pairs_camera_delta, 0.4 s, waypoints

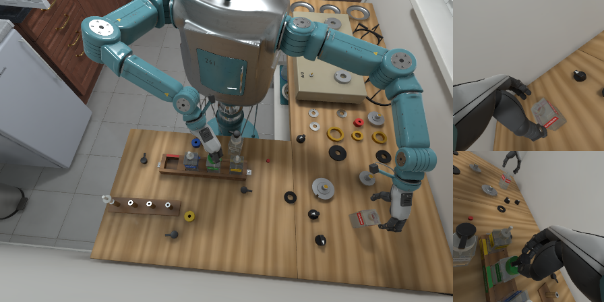R -49 7 794, 0 43 90, 54 76 -36, 21, tips 14 28 124, 24 65 125, 5 65 125. L 506 202 733, -1 43 90, -9 -90 43, 74, tips 15 -2 124, 24 -91 125, 6 -91 125. Base. Camera 893, 1 -43 -90

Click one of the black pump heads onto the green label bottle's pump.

R: position x=+0 y=+0 z=+0 rotation rx=+0.0 ry=-0.1 rz=+0.1 grip=+16 thumb thumb_x=+1 thumb_y=-10 thumb_z=+0 index index_x=+0 index_y=+10 index_z=+0 middle middle_x=+0 middle_y=+10 middle_z=+0 | L: position x=+0 y=+0 z=+0 thumb thumb_x=+0 thumb_y=+0 thumb_z=+0 index index_x=+0 index_y=+0 index_z=+0 middle middle_x=+0 middle_y=+0 middle_z=+0
